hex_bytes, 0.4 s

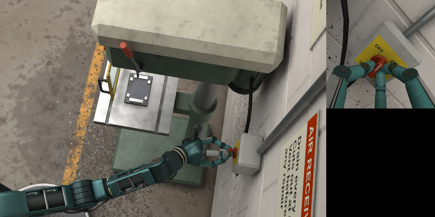R 255 1497 376, 98 18 0, 4 -25 -97, 5, tips 0 -20 153, 7 4 152, -4 2 146. Camera 2753, 3 94 34, 100 -3 0

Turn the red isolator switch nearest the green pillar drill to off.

80E8027FF77373B481D548008008008008008008007F37FA
